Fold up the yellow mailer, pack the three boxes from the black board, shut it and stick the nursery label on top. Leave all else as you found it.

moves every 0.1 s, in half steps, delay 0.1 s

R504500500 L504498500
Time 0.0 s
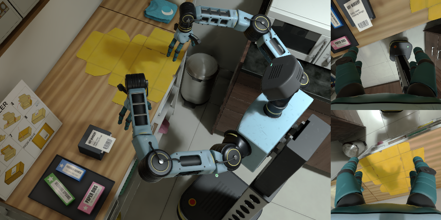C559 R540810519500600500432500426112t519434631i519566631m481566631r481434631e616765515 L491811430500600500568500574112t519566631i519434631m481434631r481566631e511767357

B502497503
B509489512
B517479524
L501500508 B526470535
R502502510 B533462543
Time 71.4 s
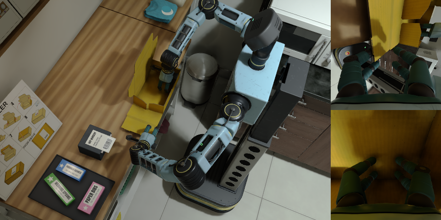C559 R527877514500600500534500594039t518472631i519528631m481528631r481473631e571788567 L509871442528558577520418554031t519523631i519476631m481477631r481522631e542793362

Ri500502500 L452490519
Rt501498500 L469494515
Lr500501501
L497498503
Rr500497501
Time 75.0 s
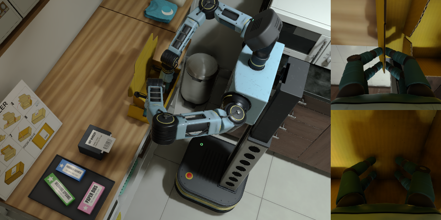C559 R527877515499600500534500594040t519471631i519527631m481528631r481470631e571788567 L510864466497600491535510593000t519501628i519487628m481487628r481500628e517776401

Ri500502501r500498501 L507438519498502501500
Rt500501500r500499501 L513416533
Rm500500501 L523416564506500498500
Rr500499501 L535430594507500497500
Ri500502500r500499501 L536452595509500496500
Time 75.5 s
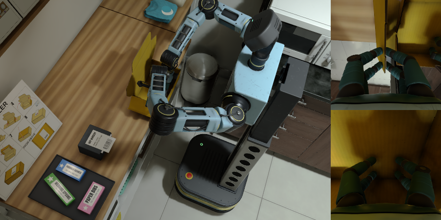C559 R527877514500600501534500594040t519472631i519528631m481528631r481470631e571788567 L513851473497600492535508593000t519502628i519487628m481487628r481501629e517770406

L527472567t500486491i500521490m500521490r500474480
Rr500500501 L514488535
hold
Rr500501501 Li500520491m500520491
hold
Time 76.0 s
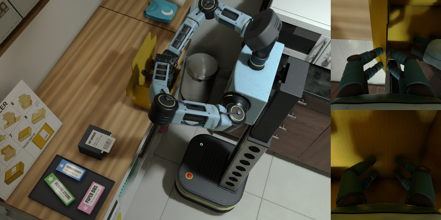C559 R527877514500600500534500594040t519472631i519529631m481528631r481470631e571788567 L516847482498600495535506594000t519502628i519488628m481487627r481501629e517769412

Rr500501501 L500500500t500489493i500515494m500515494r500479485
L492492480507502497500t500496498i500505498m500505498r500492496e504496466
Ri500501501r500502501 L480480456511502496500t500501500i500499500m500499500r500501500
L473450433t500503500i500497500m500497500r500503500
L468430420509500496500t500505500i500495501m500495501r500505500
Rr500503500 L466444415517500493500t500520501i500480502m500480502r500526500
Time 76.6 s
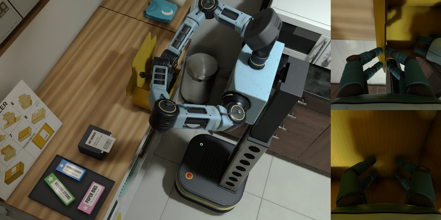C559 R527877514500600500534500594040t519472631i519529631m481528631r481470631e571788567 L513841473500600500536500593005t519505628i519484628m481484628r481504630e519768399

L460478412530500488500t500526503i500472503m500473503r500532501
Rr500503500 L458506411539500484500t500526502i500479502m500479502r500527501
Rr500504500 L457522409545500482500i500492501m500491501
L459528415546500481500i500501500m500500501
Rm500499500r500504500 L462530422546500481500t500503500i500502500m500502500
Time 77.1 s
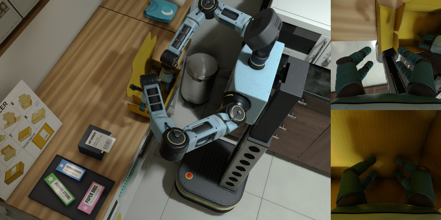C559 R527877514500600500534500594041t519472631i519529631m481528631r481471631e571788567 L505839458509597523535476591058t519535631i519461631m481461631r481535631e531778373

Rr500504500 L466534432547500483500
Ri500499500 L471538443547500483500
Rr500505500 L476544456549500482500
L481548469548500481500
L484552483548500481500
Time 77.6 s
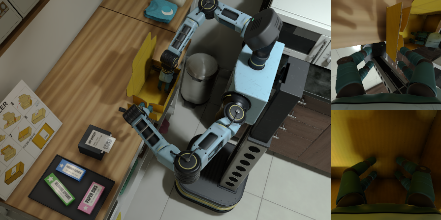C559 R527877514500600500534500594041t519472631i519529631m481529631r481471631e571788567 L500847446521582553530443577058t519537631i519463631m481463631r481536631e541786363

Rt500499500m500498500 L488554492547498483500
L490558496547498483500
Rr500506500 L493560503545498484500
L505572528536498488500e464530534
Ri500498500 L519582559525498492500e457530543
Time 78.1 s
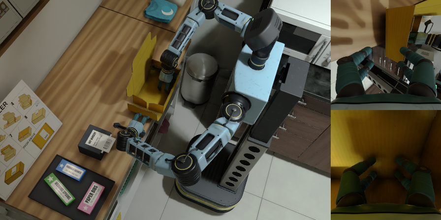C559 R527877514500600500534500594041t519472631i519529631m481529631r481471631e571788567 L498859445531555578519417552058t519537631i519463631m481463631r481537631e537792366

L530574581
Rr500506500 L536556589506498500500
Rr500507500 L534528585508500499500
L532504580512500497500
Ri500497500m500497500 L528482569515500494500
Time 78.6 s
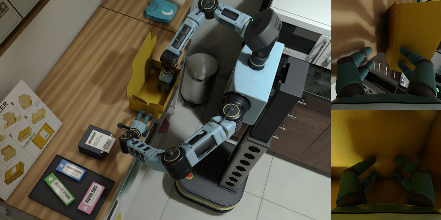C559 R527877514500600500534500594042t519472631i519529631m481529631r481471631e571788567 L503869461532547582517412544059t519537631i519463631m481463631r481537631e530797374

Rr500507499 L525466561515500494500
L522458554507500497500
Rr500508499 L519458548498500501500
L519462546485500506500
Rt500501500i500497500 L519470546474500510500
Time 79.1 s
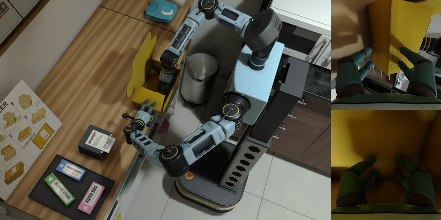C559 R527877514500600501534500594041t519471631i519529631m481528631r481474631e571788567 L507862471533543584515410540058t519537631i519463631m481463631r481537631e529796375

Rr500504500 L519480546465500514500e478446522
Rr500503500 L517490543457500517500e469442536
Rr500502501 L515496537454500519500r500501500e470442542
Ri500496500 L513502532452500519500e469446551
Rr500501501 L509504529452500519500e469450558
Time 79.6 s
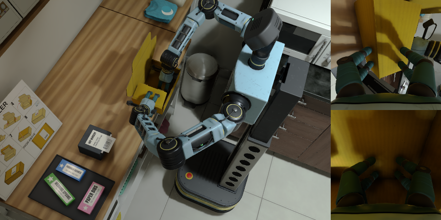C559 R527877514500600501534500594041t519471631i519529631m481528631r481475631e571787567 L510860479527566570524425562059t519537631i519463631m481463631r481537631e524785382

Rt499502501 L508508525452498519500e471454561
Rr500500501 L506508519452498519500e473460562
Rr500499500 L505512517452500519500e474468569
L503514514450500520500r500499500e474476575
Rt500501500r500498500 L503518514450500520500e475480583
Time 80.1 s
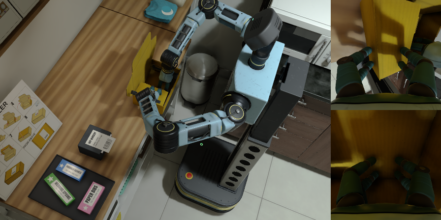C559 R527877514499600500534500594039t518472631i519527631m481528631r481475631e571788567 L512862482518588544532453582058t519537631i519463631m481463631r481538631e519778394

Ri500499500r500497501 L503518514450498520500e478478591
Rr500497501 L503520514450498520500e483474602
L504522511450500520500e488474610
Rr500496501 L504522509454500519500
Ri500501500r500496500 L503516507467500513500t499500500
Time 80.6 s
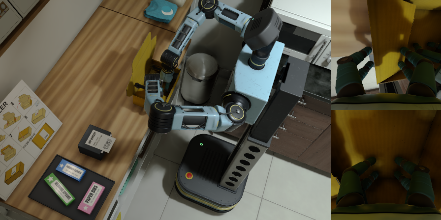C559 R527877515499600500534500594038t518472631i519526631m481527631r481474631e571788567 L512867484504600509536491593058t519537631i519463631m481463631r481537631e515773414

Rr500495500 L501510504
Rm500499500
Rt500502499i500502500r500496500 L502504499496500501500
R503514501 L502502499
Ri500502500
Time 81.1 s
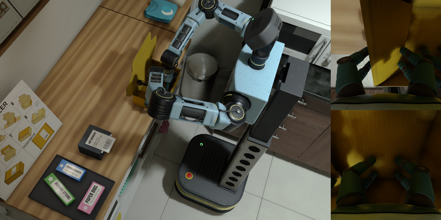C559 R527877515499600500534500594038t519472631i519526631m481527631r481471631e571788567 L512868484500600500536500593058t518537631i519463631m481463631r481537631e515772419

Rt500501500i500503500r500498501 Lt501500500r500501500
L500504500i500505500m500505500r500500501
Rm500500501 L501508502
Ri500503501 L500514500i500505500m500505500
Rt500501501 L499518498t500499500i500501500m500501500r500498500
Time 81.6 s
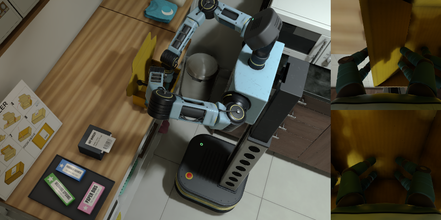C559 R527877515500600500534500594040t519472631i519528631m481527631r481471631e571788567 L512869484500600500536500593055t519537631i519466631m481466631r481537632e515773420

Rr500499501 L499522496t500493500i500509499m500509499r500490499
Rm500500501 L498522494i500508499m500508499
L497520493t500494500i500509499m500509499r500491499e496522489
Rr500498501 L497516493t500495499i500509499m500509499r500492499e496526489
L497510493t500496499i500509499m500509499r500492499e496522484
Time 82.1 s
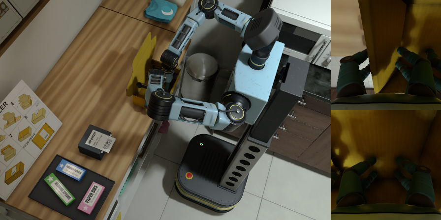C559 R527877514499600500534500594040t519473631i519529631m481528631r481472631e571788567 L512872483500600500536500593043t519530631i519472631m481472630r481530631e515776419

L497506493t500492499i500512498m500512498r500488498
L498502494t500491498i500513497m500513497r500486497
L498498494t500491499i500513497m500513497r500486497
Rm500500501r500498501 L498496494t500493499i500512497m500513497r500489497
Rt500499500i500501501 L499494496i500512496m500512496r500491497
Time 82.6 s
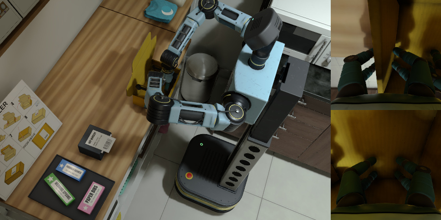C559 R527877514500600500534500594040t519473631i519529631m481528631r481472631e571787567 L511873481500600500536500593024t519520629i519481630m481481629r481520629e514777416

L499492496t500496499i500512496m500512496r500491497
L498494494t500495498i500512495m500512495r500489496
Ri500501500 L497494493t500494498i500513495m500513495r500487496
L497494493t500493498i500513495m500513495r500486495
Rr500499501 Lt500492497m500513495r500485494
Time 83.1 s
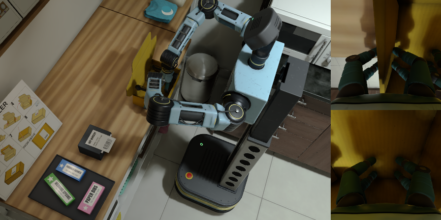C559 R527877515500600500534500594040t519472631i519528631m481527631r481471631e571787567 L510872480500600500536500593020t519520629i519484629m481484629r481520630e514777415

Lt500491497i500513495m500513495r500483493
Rm500502501 Lt500490496i500514494m500514494r500481492
Rr500500501 Lm500515494r500480492
Lt500489496i500515493m500516493r500479491
Lt500489496i500516492m500516492r500479491
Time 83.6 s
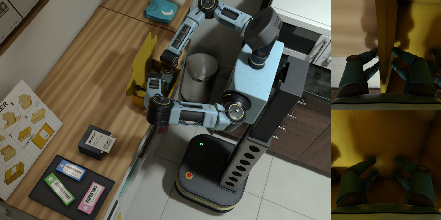C559 R527877515500600500534500594040t519472631i519528631m481527631r481471631e571787567 L510872479500600500536500593015t519518628i519486628m481486628r481517629e515777415

Rm500502500 Li500516492m500516492r500480491
Lt500491497i500516492m500517492r500481491
Lt500490497i500520490m500520490r500480490
Lt500488496i500522488m500523488r500478489
Ri500499501
L502494499i500522488
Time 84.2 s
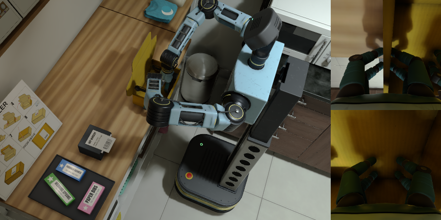C559 R527877514500600500535500594041t519472631i519529631m481529631r481473631e571787567 L510872479500600500536500593004t519511627i519491628m481491628r481510628e515777414

Rt500498501 L501494497
Rr500498500 L500494496
Ri500499500 L500494494r500478487
Rt500499500
Ri500499500
hold
L499496496
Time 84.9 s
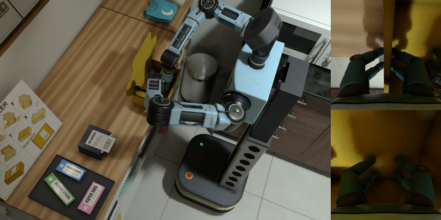C559 R527877515499600500534500594041t519471631i519528631m481527631r481471631e571787567 L510872478500600500536500593004t519511628i519492628m481491628r481511628e515777413

Rm500502501r500500501
hold
Lt500494497i500511494m500511494r500488494
Rt500501500 L501494497t500499500i500499500m500500499r500499500
Rr500501501 L502494499t500502500i500498500m500498500r500502500
L503494501t500503500i500496500m500496500r500503500
L503496501t500511501i500487501m500487501r500511500
Ri500499501m500502501 L503498503t500515502i500485502m500485502r500514501
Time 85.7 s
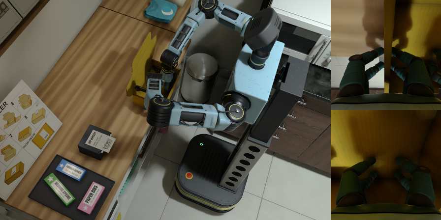C559 R527877515500600500534500594041t519472631i519529631m481528631r481472631e571787567 L510871478500600500536500593015t519517628i519486628m481486628r481516629e515776413

L503478503t500511502i500487502m500487502
L503442503i500492502m500492502r500506502
L504414509t500501501
L510406520r500501501
L513430532i500498500
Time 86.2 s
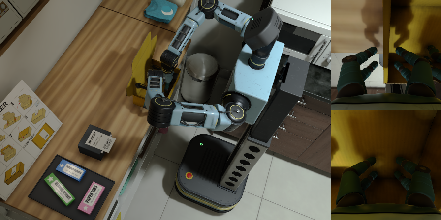C559 R527877514500600500534500594041t519472631i519529631m481528631r481472631e571787567 L511863479500600500536500593039t519528631i519473631m481473631r481528631e516771411

Ri500498500 L516470541m500499500
L515502537i500499500
L510520524
L504520511
hold
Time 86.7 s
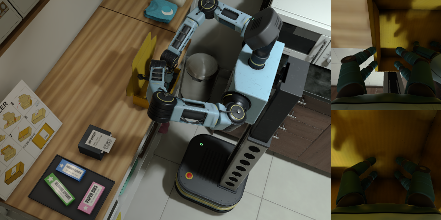C559 R527877515500600500534500594040t519472631i519528631m481528631r481472631e571787567 L513858485500600500536500593040t519528631i519472631m481472631r481528631e516771416

hold
hold
Rm500502500 Li500501501m500501501
R503508503t500494500i500504500m500508500r500494500 L501506502t500507500i500494501m500494501r500507500
R503480503t500489500i500511500m500516500r500487500 L501478502t500515500i500483501m500483501r500515500e504486494
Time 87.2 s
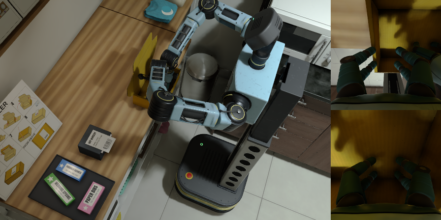C559 R527877515500600500534500594041t519471631i519528631m481529631r481472631e571788567 L513858485499600499536501593043t519529631i519471631m481471631r481529631e516771417

R503444501t500489500i500513500m500517500r500485500 L500452494502496499500i500481500m500481500
R502408499i500512500m500511500 L489446457502472499500i500484500m500484500
R506388498t500498500i500504500m500501500r500497500 L483458414502444499500i500496500m500496500
R506384498m500497500r500501500 L474478381502422499500i500502500m500502500r500502500
R505388502500496500500i500498500m500496500r500503500 L469488368500412500500
